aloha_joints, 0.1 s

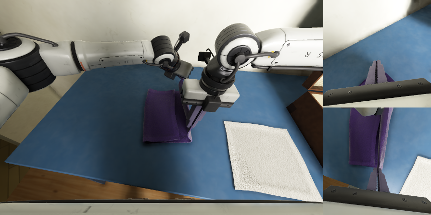R joints 102 39 -97 120 -80 79 80, 367 -99 115, -1 12 -99, 0 -99 -12, 5. L joints 91 10 -97 80 -117 51 46, 620 -98 113, 54 -38 -75, -58 -81 0, 4. Torso joints 315. Base. Head 0 52. Camera 146 1 478, 62 0 -78, 0 -100 0
[1.581, 0.166, -1.689, 1.389, -2.046, 0.896, 0.806, 0.03, 1.788, 0.686, -1.699, 2.100, -1.394, 1.378, 1.393, 0.04, 0.315, 0.000, 0.000, 0.000, 0.001, 0.900]

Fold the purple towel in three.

[1.584, 0.180, -1.687, 1.401, -2.042, 0.898, 0.801, 0.03, 1.787, 0.674, -1.692, 2.094, -1.389, 1.375, 1.399, 0.02, 0.315, 0.000, 0.000, 0.000, 0.000, 0.900]
